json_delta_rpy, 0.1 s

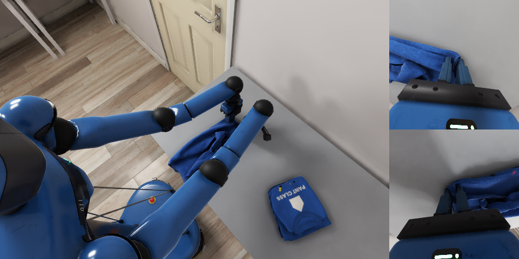R 679 -47 16, -12 11 -99, -99 0 12, 17. L 673 63 17, -12 -10 -99, 99 0 -12, 17. Base. Camera 282 -295 985, 20 39 -90, 78 -62 -9

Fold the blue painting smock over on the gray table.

{"right": {"position": {"x": -0.2, "y": 0.5, "z": 0.2}, "grip": 0.13}, "left": {"grip": 0.13}}
